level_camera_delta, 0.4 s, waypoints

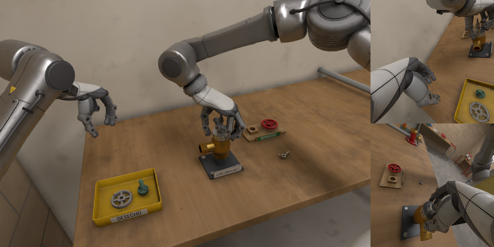R 72 383 520, -2 100 0, 96 2 -30, 53, tips 13 16 134, 26 85 135, 7 86 135, -11 44 71. L -241 318 489, 0 100 0, -38 0 -93, 39, tips 14 -23 134, 25 -78 135, 7 -79 135, -11 -44 71. Base. Camera 510, -4 55 83, 100 7 0

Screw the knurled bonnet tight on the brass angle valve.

R501499501501385498501t500500500m500499500r500500500 L500500500500500500500t500500500i500500500m500500500r500500500 B500500500
